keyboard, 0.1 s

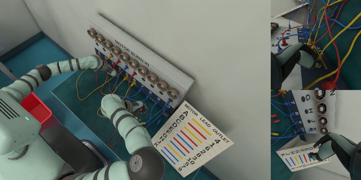R 64 772 257, 42 82 -39, 68 0 73, 12, tips 13 22 104, 13 57 105, 6 36 62. L -86 1008 639, 36 81 45, -78 0 62, 1, tips 13 -30 104, 14 -49 105, 6 -38 53. Base. Camera 1075, 3 89 45, 100 -4 0

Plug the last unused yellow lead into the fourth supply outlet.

L> x1
